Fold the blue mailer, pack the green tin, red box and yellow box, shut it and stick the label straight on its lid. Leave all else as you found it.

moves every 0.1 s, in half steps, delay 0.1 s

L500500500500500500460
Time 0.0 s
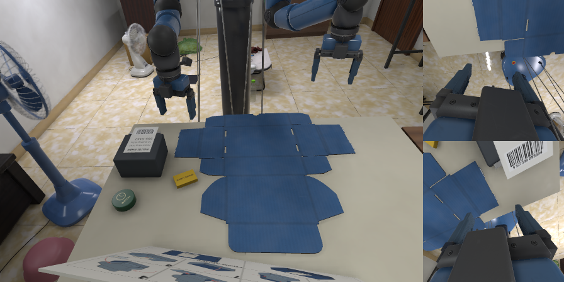C540 R461608412500600500406500534094e454549492 L583594425500600500406500535094e553561495

L478508479497500500460
L446522449493500502460
L425530431492500504500
L419532426490500505460
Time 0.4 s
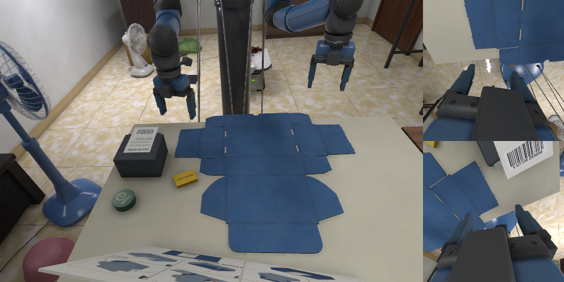C540 R461608412500600500406500534094e454549492 L573599416499600496406501535066e553561492

L420532424490500505460
L422532426490502505460
L420532427489502504463
L420532427489500504500
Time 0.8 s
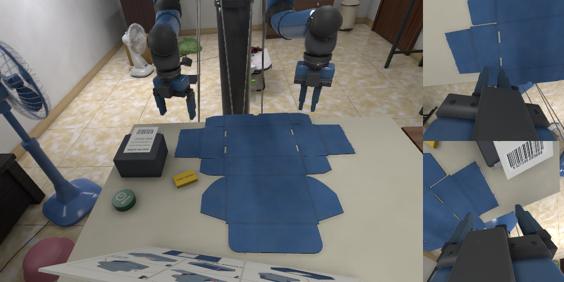C540 R461608412500600500406500534094e454549492 L555606399497599490407500535008e552560484

L420532424490500505500
L420532424490500505500
L442522445492500504500
L475508476
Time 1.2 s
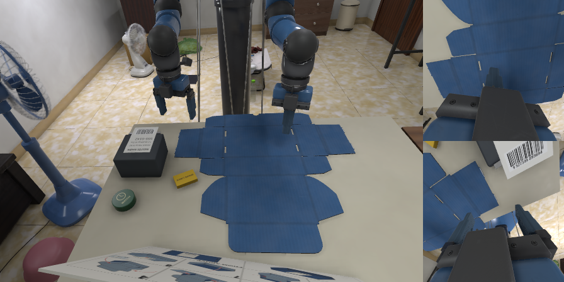C540 R461608412500600500406500534094e454549492 L539613385494598484406500535000e549557474

L495500496
hold
hold
hold
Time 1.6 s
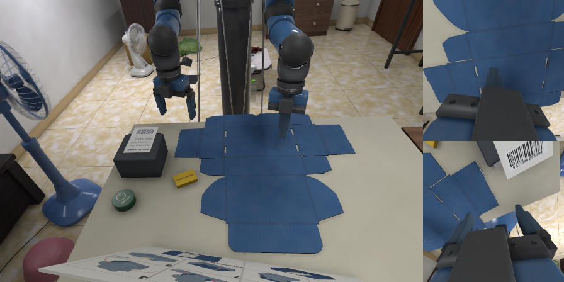C540 R461608412500600500406500534094e454549492 L538613384493598483406500535000e549557474

B500500502
B502501511
B506502527
B509504544
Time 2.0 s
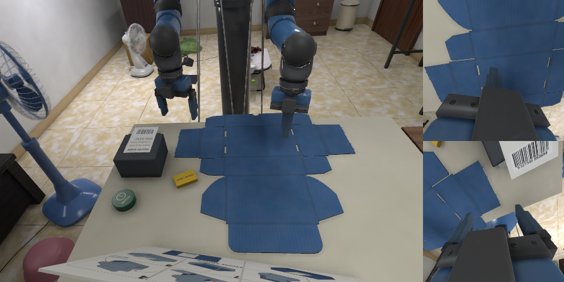C540 R465608410500600500405500530094e455549489 L544612385494598483405500532000e551557474

B511505556
B512506562
B512506561
B510505555
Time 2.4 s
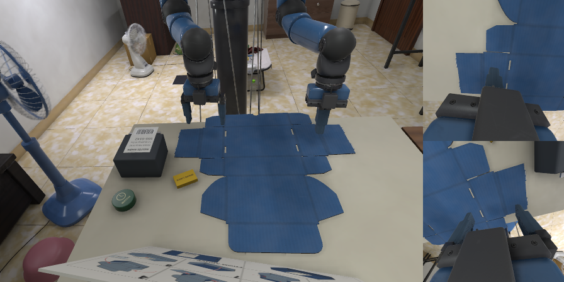C540 R491608398500600500401500513094e466549474 L572613388497598482401500514000e563557478

B508504543
B505502528
hold
hold
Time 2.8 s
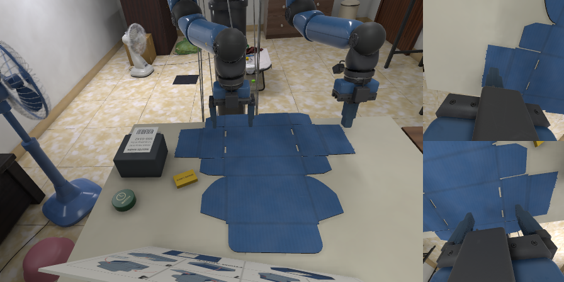C540 R504608394500600500400500503094e472549468 L586613392499598482400500505000e568557480

hold
hold
hold
hold
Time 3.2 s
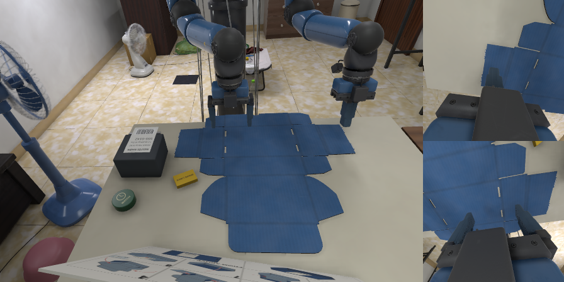C540 R503608395500600500400500504094e472549468 L585613392499598482400500505000e568557480

R508506491494472495500 L486510470497500500500
R514512480486444488500 L468520442494500500500
R515516476485434484500 L462522431494500500500
R515516476486434486500 L463522432493500499500
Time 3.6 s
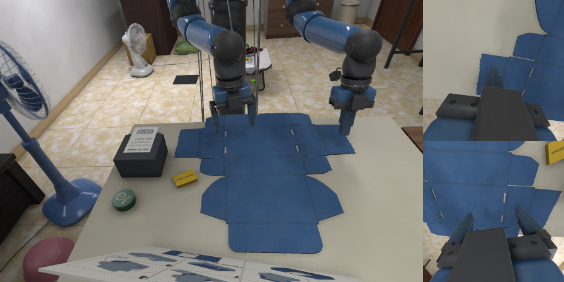C540 R506610391509599494405506470094e471550469 L580616382499598479400500505000e567555473

R517514477485434487500 L463522432492502501500
R518512479483434486500 L466522437493502502500
R518512481485434484500 L480512462
R516512482485434484500
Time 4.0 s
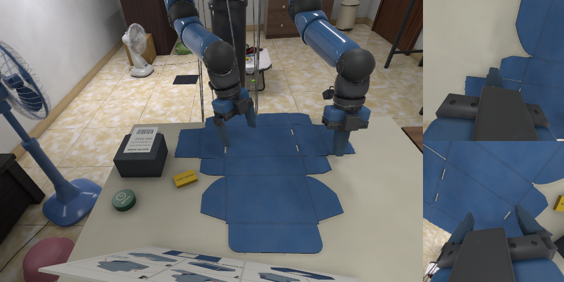C540 R509613386524597490433509427094e469549467 L573621369498597475400500506000e566550462

R516512482483434486500
R517512483483434486500
R516512485485434487500
R514510486486440488500
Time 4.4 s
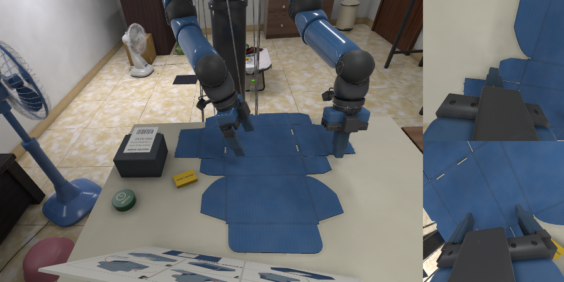C540 R513616383538592495478504403094e469546461 L573621369498597475400499506000e566550462

R509506489491464492500
R503502497495488496500
hold
R499498502500500500500 L499498502498500499500
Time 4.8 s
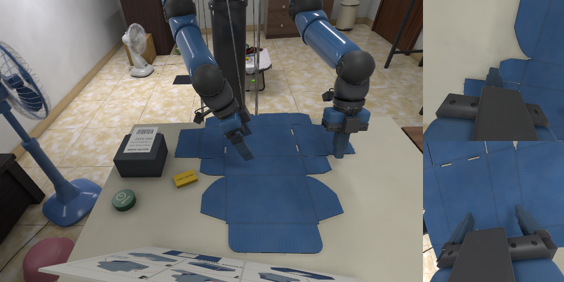C540 R514617381542591497494500400094e469543457 L573621369498597475400499506000e566550462

hold
L500500500
R500506500 L501504498
R500532500 L501522498500498500500
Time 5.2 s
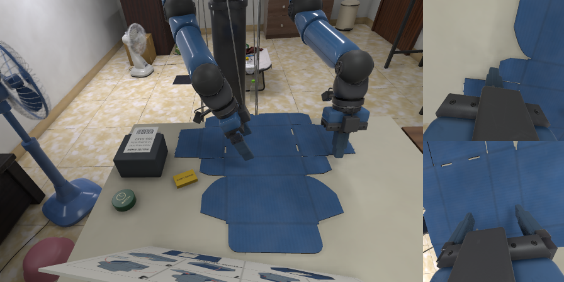C540 R514618381542591498494500400094e469543457 L573621369498597474400500506000e566550463

R498556499 L498538499
R498552499499500502500 L498532499
R500534500496500502500 L500516500
R499522504 L500506500
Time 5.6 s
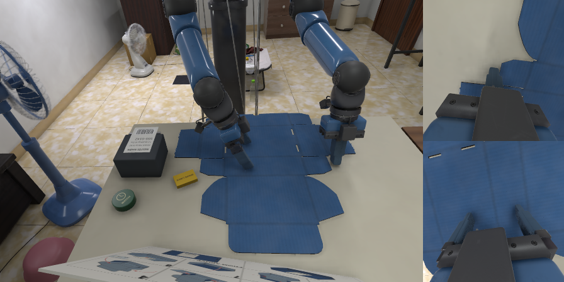C540 R514626381542591497494499400094e470539452 L573627369499597474400500505000e566549461

L498506499
L488506495
L480506496
R500522503 L481506497
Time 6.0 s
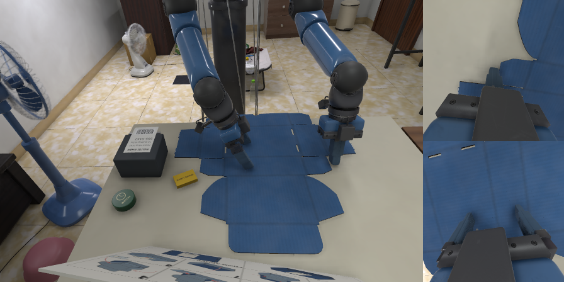C540 R514626381542591497494500400093e470538451 L571627369499596474400501505000e566549461

L488504498
L488492498
L487478500
R500522503 L483472499
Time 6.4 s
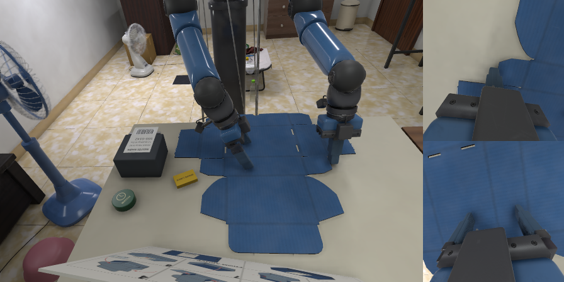C540 R514626381541591497494500400093e470538451 L571625369500596473400501505000e565550462

L480472499
L474474499
L472476499
L469480500
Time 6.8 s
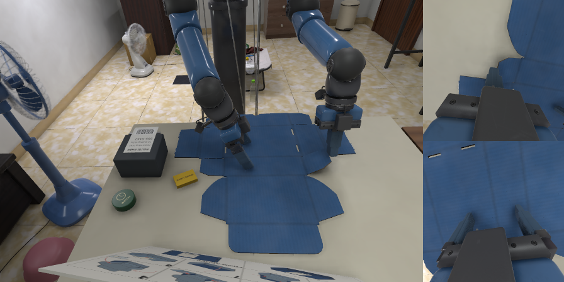C540 R514626381542591497494500400093e470538451 L568617369500596473400501505000e564551463

L467486498502500504500
L462494499502500510500
L459500499503500515500
L463502497501500514500
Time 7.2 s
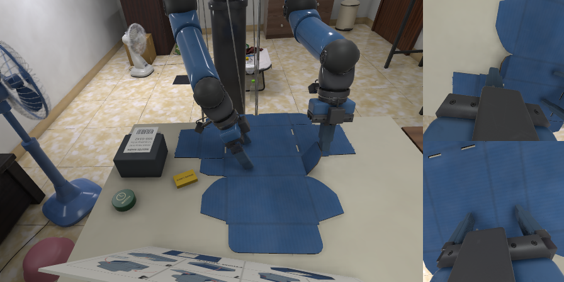C540 R514626381542591497494500400093e470538451 L560614370495597475400496505000e562551464

L464504496500500516500
L464506499500500516500
L467506498501500514500
L467510498502500513500
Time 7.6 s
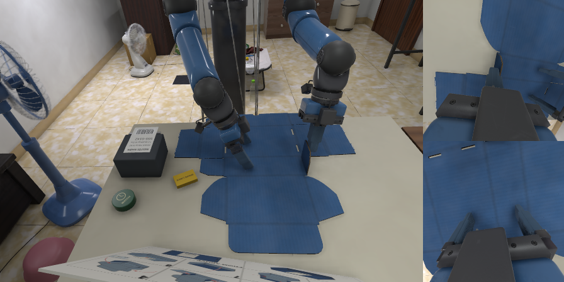C540 R514626381542591497494500400093e470538451 L553615370484595474401485505000e562551464

L466512497501500514500
L469518497501500514500
L474522496501500511500
L479526498501500511500
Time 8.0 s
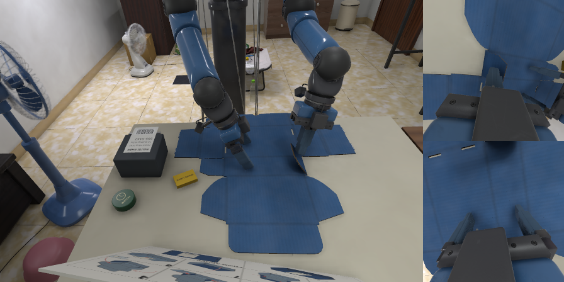C540 R514626381542591497494500400093e470538451 L546618371475594475403476505000e561551464

L481528497501500514500
L486532498501500514500
L490532497501500511500
L495520496
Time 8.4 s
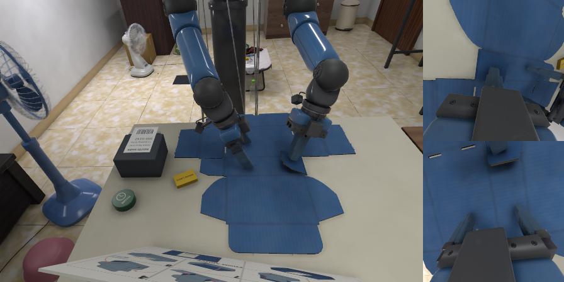C540 R514626381542591497494500400093e470538451 L542624371466591476406466505000e562550462

L501504496
L508486499500510497500
L514470502500518494500
L517462504500520494500
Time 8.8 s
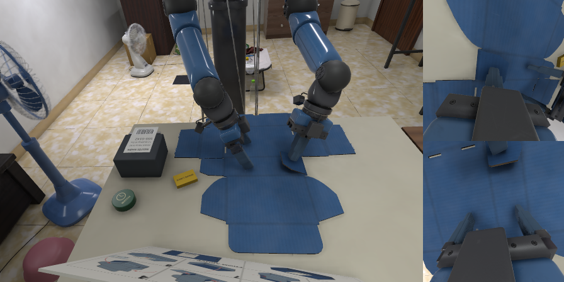C540 R514626381542591497494500400093e470538451 L544621371466591477406468512000e563550462

L515462510500524494500
L501474543499538489500
L484488578499554483500
L479498595497562482500
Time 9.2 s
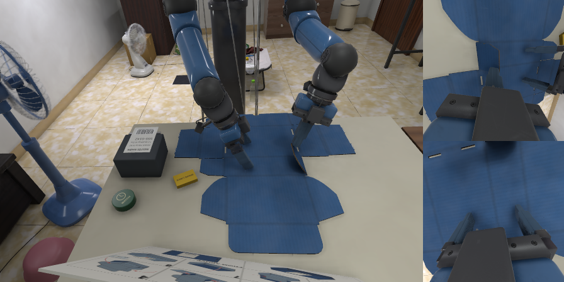C540 R514626381542591497494500400093e470538451 L544614382469594486411476539000e562554469

L481506597497562482500
L481514597497562482500
L484518596497562482500
L485520595498562480500
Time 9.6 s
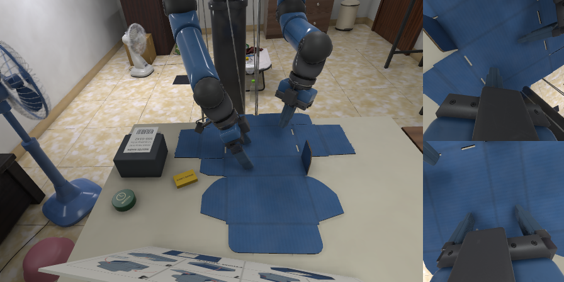C540 R514626381542591497494500400093e470538451 L541616404478597495436490576000e560559486

L484520594498562480500
L484518594499562483500
L486518593499562483500
L486518591497562482500
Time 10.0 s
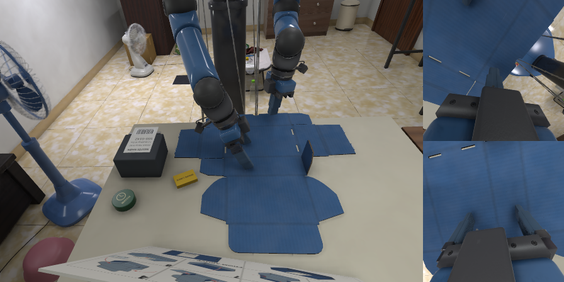C540 R514626381542591497494500400094e470538451 L538619426492600500478498598000e561561503

L487516583499556483500
L491510550501534490500
hold
L501502496
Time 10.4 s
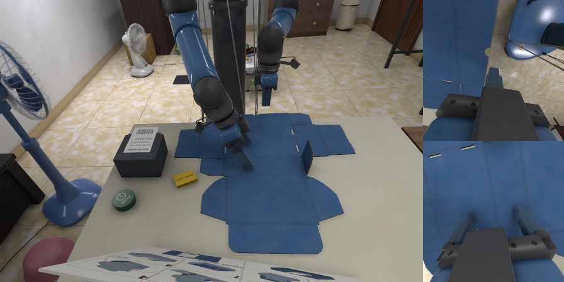C540 R514626381542591497494500400094e470538451 L536621438500600500506500600000e564561512

hold
L500502497500500500500
hold
L500516494
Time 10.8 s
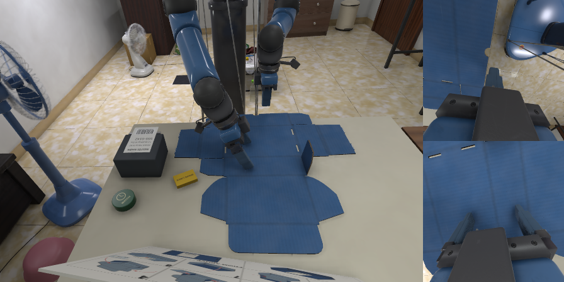C540 R514626381542591497494500400094e470538451 L536621438500600500505500600000e564561512

L499538492
L498542493
L500526494
L501510496
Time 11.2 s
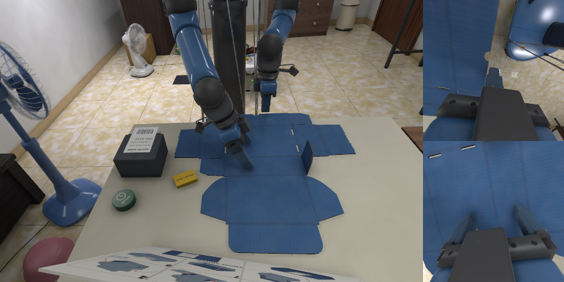C540 R514626381542591497494500400094e470538451 L536628437500600500505500600000e564561511

L500506497
L499506492
L500504482
L500502482
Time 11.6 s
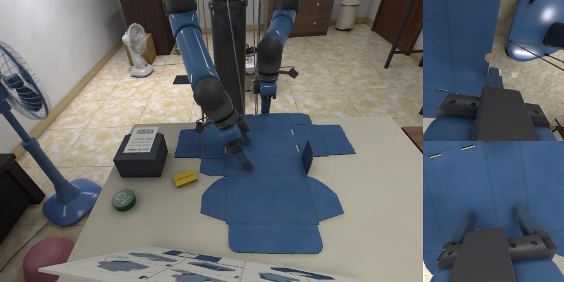C540 R514626381542591497494500400094e470538451 L536629436500600500505500600000e563561510

L500502487
L500494487
L499482486
L499470483
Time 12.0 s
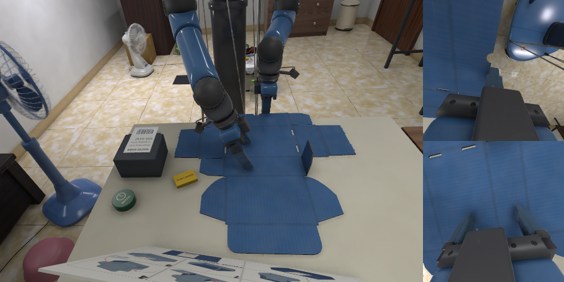C540 R514626381542591497494499400094e470538451 L536627435500600501505499600000e563561509

L498464480
L497464476
L496466471
L496468468
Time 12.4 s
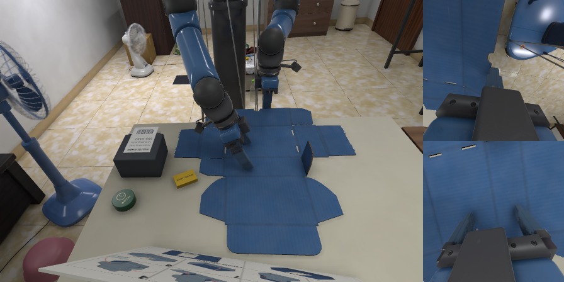C540 R514626380542591497494499400093e470538451 L536620433500600501506499600000e562561507

L496472465
L495478459493500502500
L496484455487500502500
L495494451486498501500
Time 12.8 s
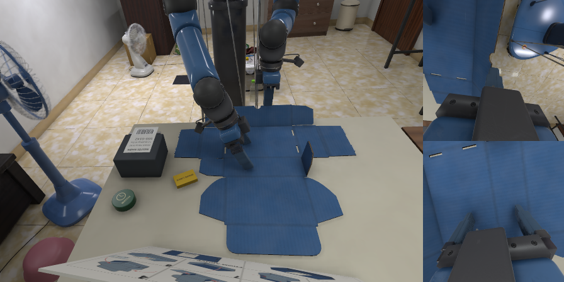C540 R514626380542591497494499400093e470538451 L536614427500600498506502600000e561561503

L494504448484498500500
L499510449483500501500
L499508452482500500500
L499510455482498500500
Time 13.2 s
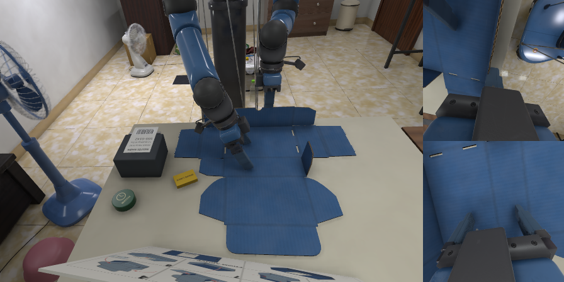C540 R514626380542591497494500400093e470538451 L535615417499599486506514599000e560561501

L499514455483500501500
L499522457486500501500
L500528463486500501500
L500534469487500500500
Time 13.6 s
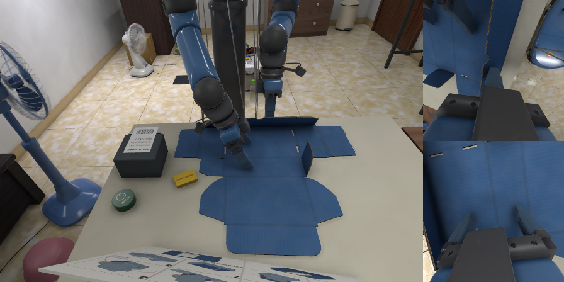C540 R514626380542591497494500400093e470538451 L534618409498597474505526596000e560561500

L501538474490500499500
L501534483493500499500
hold
L502512501508500499500
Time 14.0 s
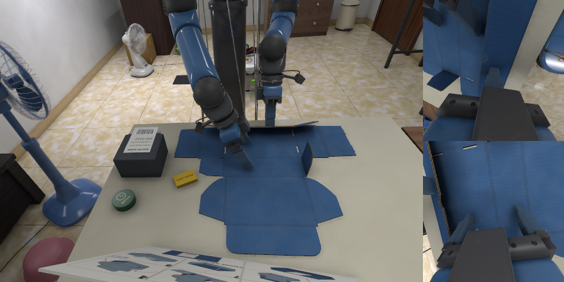C540 R514626381542591496494499400092e470538451 L534621406498594467505533594000e560561500

L503488518521500500500
L503474537528500498500
L504472548528500498500
L507482556529500506500
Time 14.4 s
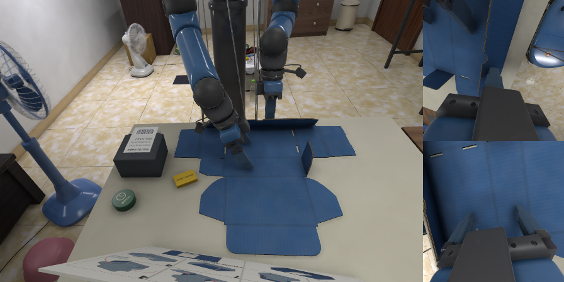C540 R514626380542591497494500400094e470538451 L534616413499599484506516599000e560561498

L516496561527502520500
L537504555522502524500
L563508540513500516500
L580510523506500508500
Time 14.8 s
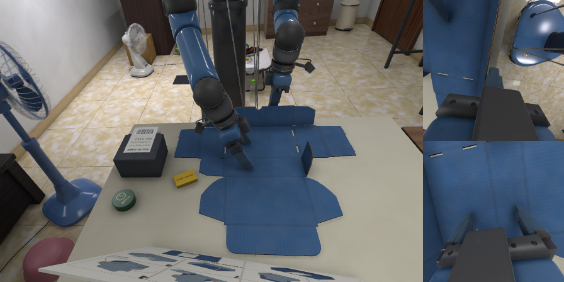C540 R514626380542591497494500400094e470538451 L543616425485599499505502600000e562561504

L590512511
L594512506
L595512505
L574510502
